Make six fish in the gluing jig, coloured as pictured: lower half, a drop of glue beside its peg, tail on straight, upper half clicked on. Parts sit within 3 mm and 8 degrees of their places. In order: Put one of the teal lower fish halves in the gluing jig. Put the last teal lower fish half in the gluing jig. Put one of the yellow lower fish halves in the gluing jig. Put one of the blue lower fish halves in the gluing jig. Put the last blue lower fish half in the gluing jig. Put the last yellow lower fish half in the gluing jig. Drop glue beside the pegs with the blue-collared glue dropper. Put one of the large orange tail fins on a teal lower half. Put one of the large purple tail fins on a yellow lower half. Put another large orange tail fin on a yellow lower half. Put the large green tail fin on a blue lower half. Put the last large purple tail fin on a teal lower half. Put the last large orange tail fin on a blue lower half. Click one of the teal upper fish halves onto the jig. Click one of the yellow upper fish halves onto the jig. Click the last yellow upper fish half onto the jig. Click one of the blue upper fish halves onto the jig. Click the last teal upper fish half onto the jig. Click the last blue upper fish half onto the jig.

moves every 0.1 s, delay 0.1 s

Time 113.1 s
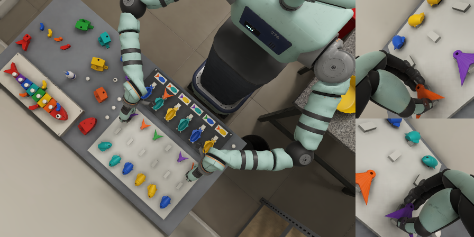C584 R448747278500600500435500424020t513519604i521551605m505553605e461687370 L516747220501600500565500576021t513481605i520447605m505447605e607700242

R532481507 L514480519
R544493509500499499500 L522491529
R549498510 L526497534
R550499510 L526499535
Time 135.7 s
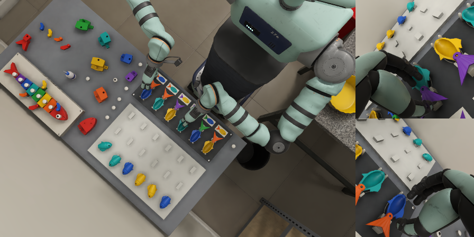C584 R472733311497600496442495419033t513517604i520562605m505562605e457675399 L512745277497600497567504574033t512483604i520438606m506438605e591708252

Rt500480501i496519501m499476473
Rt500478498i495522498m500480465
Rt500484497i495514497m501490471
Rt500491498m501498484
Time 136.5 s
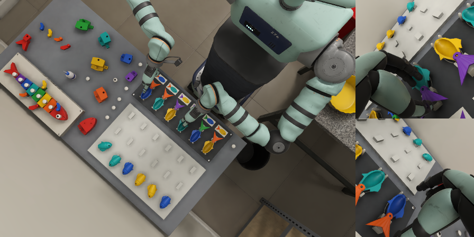C584 R472733311497600496442495419060t512489603i513589604m505537563e457675399 L512745277497600497567504574033t512483604i520438606m506438605e591708252

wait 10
R505500499500492500500t500507501i500494501 L502496500
R508502498500483500500t500513501i500488501 L502493500
R509503498501475499500t500516501i500485501 L503491500
R510503497501470499500t500513500i500487500 L503489500
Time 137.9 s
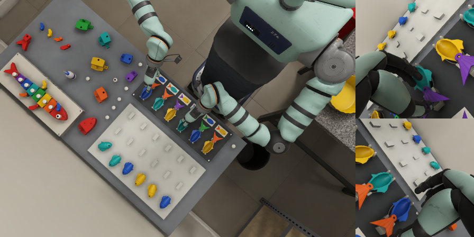C584 R474734311498600497457496410046t513499604i513579605m505537563e458675400 L513743277497600497567504574033t512483604i520438606m506438605e591708252

R510503497500469500500t500513500i500488500 L503487499501499499500
R511503497501468500500t500514500i500488500 L504485499
R512504496501468499500t500509500 L504483499e497489496
R512503496501468499500t500503500i500497500m500500499 L504482499501499499500
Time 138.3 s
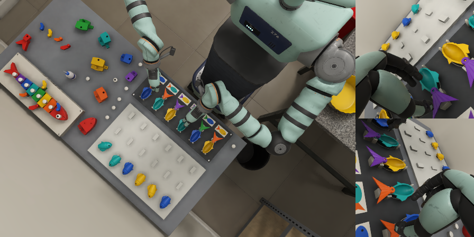C584 R478736309500600498503498400022t513515604i513563605m505537563e458673402 L514738277498600498567503575033t512483604i520438606m506438605e590706251

R511503496501467500500t500498500i500498500m499500500 L504482499
R510504496500467501500t500503500i500496500m500500501 L504482499500499499500
R510505497500468501500m500500501 L504484499
R510506498501469501500t500502500i500499500 L504487499501499499500
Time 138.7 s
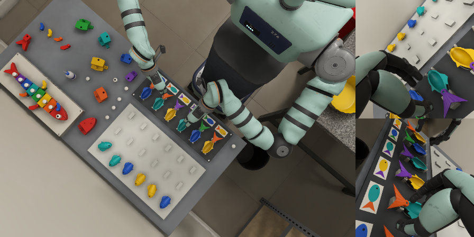C584 R483738307500600499550499413018t513517605i513559605m505536563e457673397 L515730276499600499566501575033t512483604i520438606m506438605e589701249

R508508498501475500500t500504499i500495499m500500499 L503489500
R507509499500483500500t500502500i500499500 L502491500
R504505500500491500500t500502500i500497500 L502494500
Ri500502500
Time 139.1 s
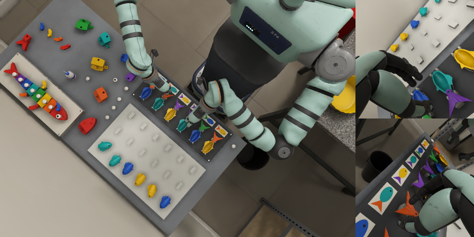C584 R485742307501600500575499434013t513521604i513557605m505536562e457679390 L516727276500600500565500576033t512483604i520438606m506438605e589698248

Rm500500501
hold
R502499500500500501500
R502503499
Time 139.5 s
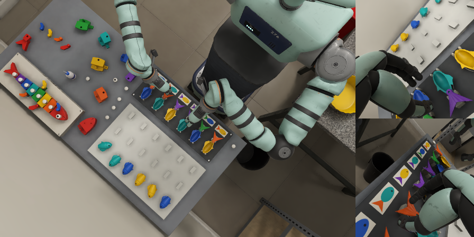C584 R485742307501600500576500435013t513521604i513558605m505536563e457680390 L516726276500600500565500576033t512483604i520438606m506438605e589697248

R503507499500500501500
R503508499
R502507500
R501504501
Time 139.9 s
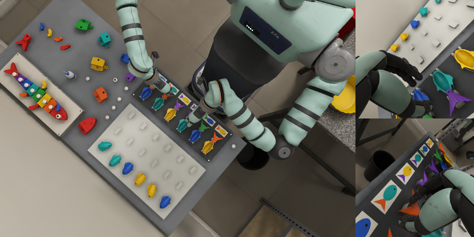C584 R486746306500600500576500435014t513521604i513558605m505536563e457681389 L516727276500600500565500576033t512483604i520438606m506438605e589697248

R501502500
R500501499
R499500498
R499499498i499500500
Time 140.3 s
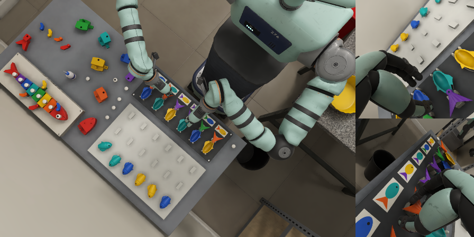C584 R486748306500600500576500435013t513521604i513558605m505536563e457683388 L516726276500600500565500576033t512483604i520438606m506438605e589697248

R499498498e500498496
hold
Ri498502501
R501498499
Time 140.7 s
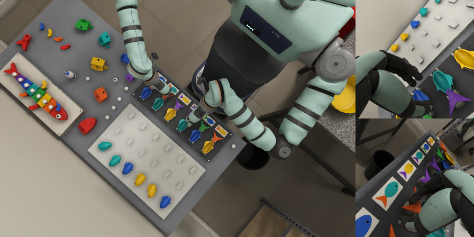C584 R485747306500600500576500435013t513521604i514556605m505536563e457682388 L516726276500600500565500576033t512483604i520438606m506438605e589697248

R502497500
R502494501i498503500
R501490500
R496490494i499502500
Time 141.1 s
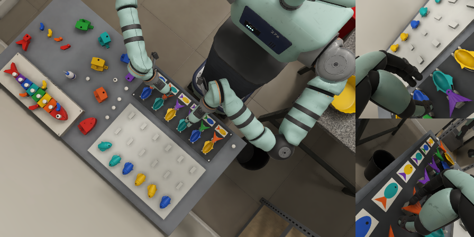C584 R485746306500600500576500435013t513521604i512558605m505536563e457681388 L516727276500600500565500576033t512483604i520438606m506438605e589697248

R492492489i501500500
R495495492
hold
hold
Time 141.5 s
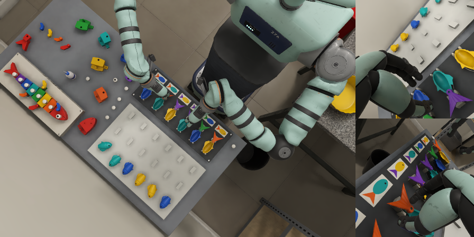C584 R483744303500600500576500435014t513521604i513558605m505536563e457681386 L516727276500600500565500576033t512483604i520438606m506438605e589697248

hold
Lt500501500i499499500
Rt500499500 Lt500506501i498492501m499507497
Lt500516501i496483501m498518483
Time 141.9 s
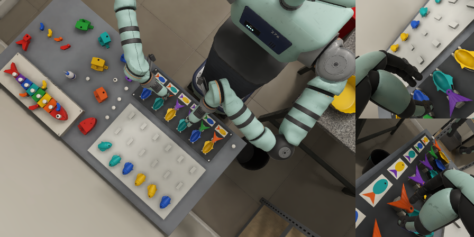C584 R483744303500600500576500435014t513521604i513558605m505536563e457681386 L516726276500600500565500576034t512484605i520437606m506439605e589697248

Lt500523499i495478499m499523467
Lt500521498i495482497m501516464
Li496490497m501506477
hold
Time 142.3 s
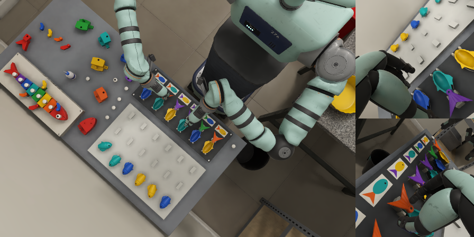C584 R483744303500600500576500435014t513520604i513558605m505536563e457681386 L516727276500600500565500576057t512508604i514413605m505463568e589697248

Lm500500497
Lm500500498
R500495499500498500500t500494500i500505500 L500499498500502500500t501491501i500505501
R499489498500493500500t500489500i500511500 L498501495500507500500t500485501i500511501
R497487496501484499500t500490500 L495502490500512500500t500485501i500512501
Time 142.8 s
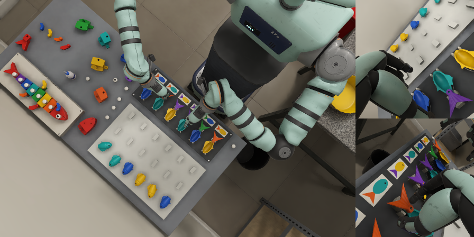C584 R483744303500600500576500435015t513520604i513559605m505536563e457681385 L516727276500600500565500576060t512510603i513411604m505463563e589697248

R495490493502473499500 L493504486500518501500t500489500i500510500
R493494490503467499500t500497500 L492505483500522501500i500508500
R491496488503465499500 L491505482500523500500i500504500
R490498488504465500500 L491505483500523500500i500503500
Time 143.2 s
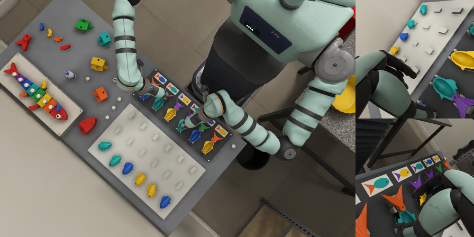C584 R480740300501600503595500468030t513510604i513569605m505536563e459682374 L512729270500600500583500556035t513493605i513427606m505463562e595701246

R490498488504465501500 L491504484500522501500t500496500
R491498488503465501500 L491504483500522501500t500499500
R491499489503465502500 L491505483501523500500t500498500i500502500
R490498488504465503500e534506450 L491505483500523500500t500502500i500500499
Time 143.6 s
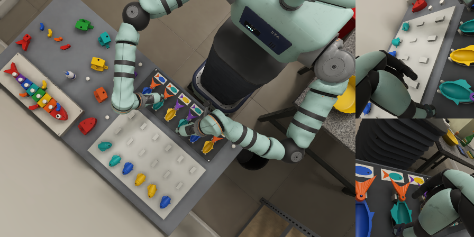C584 R475739294499600508598499521031t513509604i513569605m505536563e466682353 L507732262500600500597500525031t513490604i513430606m505463562e600701245

R490498489503467503500e538514455 L491505483500523501500
R494500494502478503500e527510471 L493503487500518501500i500499500
R499500499
R501499502500498502500
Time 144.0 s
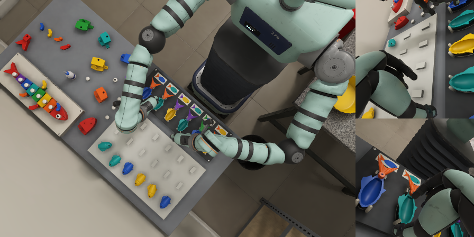C584 R471739289493599510579500561031t513509604i513569605m505536563e479685337 L503734254500600501600500493032t513491604i513430605m505463562e599700245

L500498502
hold
hold
hold
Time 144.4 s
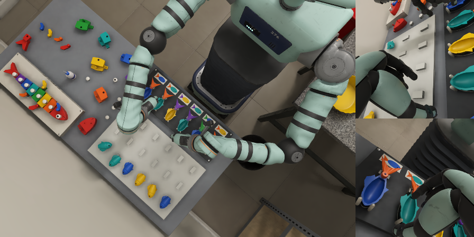C584 R471740289491599510578501563031t513509604i513569605m505536563e479686336 L503734254500600500600501492032t513491604i513430605m505463562e599701245

hold
R501498503
hold
hold
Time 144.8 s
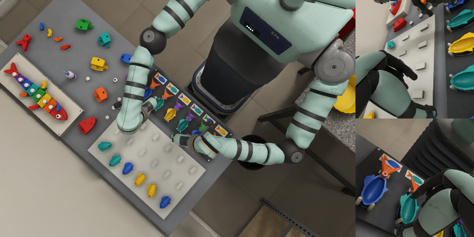C584 R471740289491599510578501563031t513509604i513569605m505536563e479686336 L503734254500600500600501492032t513491604i513430605m505463562e599701245

hold
R500498500497493504500 L500500499500503500500
R498498498494485508500e495497504 L498501496500506500500
R497498499492478510500 L497501495500510500500
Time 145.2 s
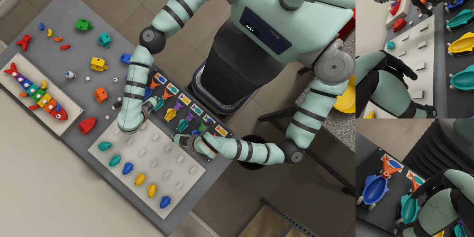C584 R470740289488599508575504566031t513509604i513569605m505536563e478686337 L503735254500600500600500490032t513491604i513430605m505463562e599701245

R497498500491474511500e490497512 L497502495500514500500
R497499499492473509500 L497502494500517500500
R497499498495473506500 L496503492500517500500
R496499497500474503500e501500497 L496504491500517500500
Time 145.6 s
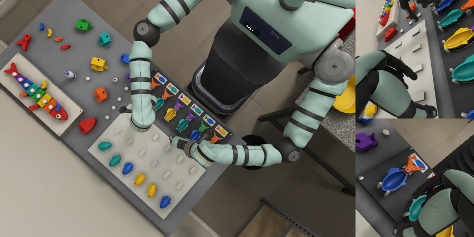C584 R468740287474596488544523587031t513509604i513569605m505536563e474685342 L501736251500600500595500470032t513491604i513430605m505463562e596700246

R495498496505475501500e505491489 L496503491500517499500
R495498495510476500500e512490482 L496502492500517500500
R496498495513478501500e517490477 L497502494500517500500
R497498495514481502500e521491476 L497502495500513500500
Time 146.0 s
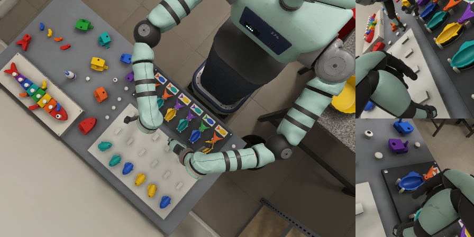C584 R466740285478596485507517598031t513509604i513569605m505536563e475682339 L499738247501600501584500447032t513491604i513430605m505463562e588699249

R496497496513485503500e522496478 L498501495499508500500
R498497498507492502500 L500499498499504500500
L501499501
hold
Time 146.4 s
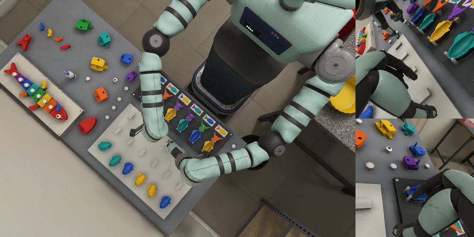C584 R464740283477597497485499599031t513509604i513569605m505536563e483679332 L498740244501600501576500435032t513491604i513430605m505463562e582697251

R501498502500500500500
hold
R501498501
hold
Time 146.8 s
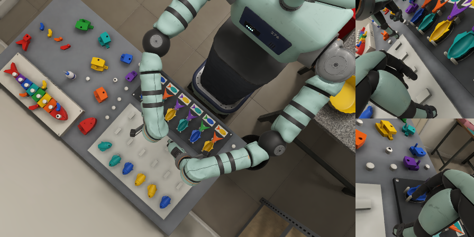C584 R464740283477597498484499599031t513509604i513569605m505536563e483679332 L498740245501600501576500435032t513491604i513430605m505463562e582697251

B506499500
B516499500
B527498500
B537496500
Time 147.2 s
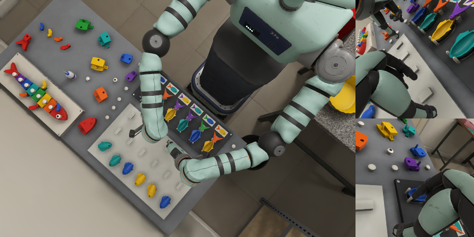C584 R463739282477597497485499599031t513509604i513569605m505536563e481680329 L497739243500600500576500435032t513491604i513430605m505463562e580697249

B545495501
B550496501
B553495500
B553495500
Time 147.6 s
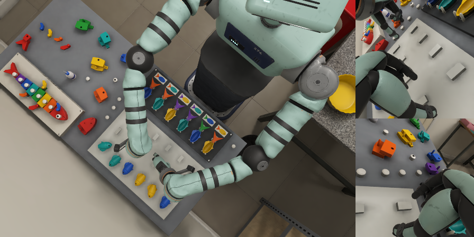C584 R448740268478597498484499599031t513509604i513569605m505536563e467680316 L482740229501600501576500435032t513491604i513430605m505463562e566697236

B550495501
B546496501
B540496500
B531497500
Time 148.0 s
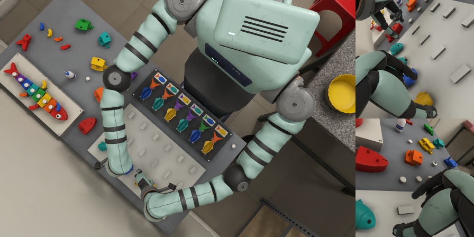C584 R432740252477597498484499599031t513509604i513569605m505536563e450679301 L466740213501600501576500435032t513491604i513430605m505463562e551697220

B520498500
B509499500
hold
hold
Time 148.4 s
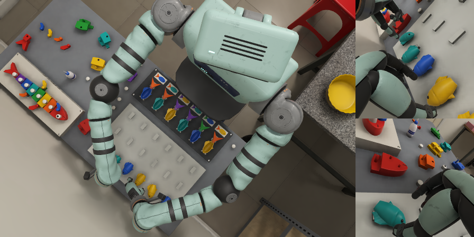C584 R424740245478597498484499599031t513509604i513569605m505536563e443679294 L458740206501600501576500435032t513491604i513430605m505463562e544697213

hold
hold
hold
hold
